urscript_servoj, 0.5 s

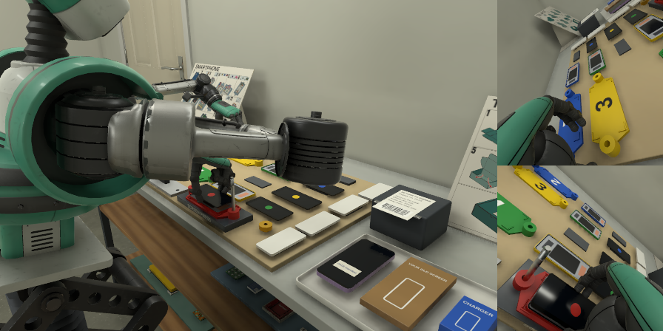R joints 91 35 -94 141 41 -100 103, 353 -28 59, 0 -1 -100, 100 0 0, 50, tips 15 13 125, 23 78 125, 7 78 125, -10 43 56, -22 41 51. L joints 85 36 -64 34 116 -81 -84, 655 290 58, 5 -16 -99, -26 95 -17, 51, tips 15 -14 125, 24 -79 126, 7 -80 126, -10 -41 66, -22 -39 59. Torso joints 193. Base. Camera -77 -699 437, 59 72 -37, 77 -64 -3
servoj([1.5818, 0.6090, -1.6455, 2.4695, 0.7165, -1.7539, 1.8007]) # right
rq_move(123) # right
set_thumb([0.015, 0.013, 0.125]) # right
set_index([0.023, 0.078, 0.125]) # right
set_middle([0.007, 0.078, 0.125]) # right
set_ring([-0.010, 0.043, 0.056]) # right
set_little([-0.022, 0.041, 0.051]) # right
servoj([1.4845, 0.6313, -1.1128, 0.6002, 2.0171, -1.4198, -1.4604]) # left
rq_move(121) # left
set_thumb([0.015, -0.014, 0.125]) # left
set_index([0.024, -0.079, 0.126]) # left
set_middle([0.007, -0.080, 0.126]) # left
set_ring([-0.010, -0.041, 0.066]) # left
set_little([-0.022, -0.039, 0.059]) # left
set_torso([0.193])
set_base([0.000, 0.000, 0.0000])

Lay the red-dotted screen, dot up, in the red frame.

servoj([1.5697, 0.6130, -1.6637, 2.4668, 0.6908, -1.7445, 1.8028]) # right
rq_move(162) # right
set_thumb([0.016, 0.026, 0.123]) # right
set_index([0.023, 0.072, 0.125]) # right
set_middle([0.006, 0.072, 0.124]) # right
set_little([-0.021, 0.041, 0.051]) # right
set_index([0.024, -0.080, 0.126]) # left
set_ring([-0.010, -0.041, 0.067]) # left
set_little([-0.021, -0.039, 0.059]) # left
